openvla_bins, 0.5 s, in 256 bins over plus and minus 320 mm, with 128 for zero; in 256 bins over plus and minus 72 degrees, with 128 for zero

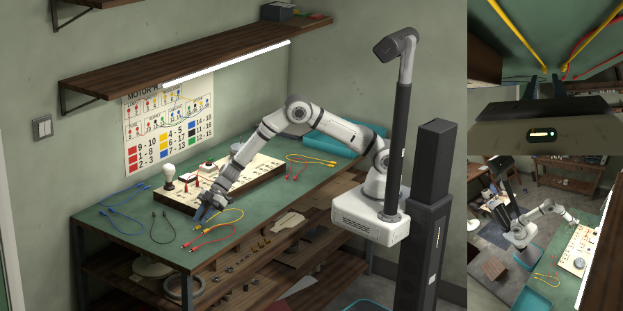R -133 251 2667, -52 81 -26, 74 28 -61, 29. Base. Camera 1337, 1 -92 -40

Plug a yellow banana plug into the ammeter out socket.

128 133 130 128 128 128 66 128 128 128
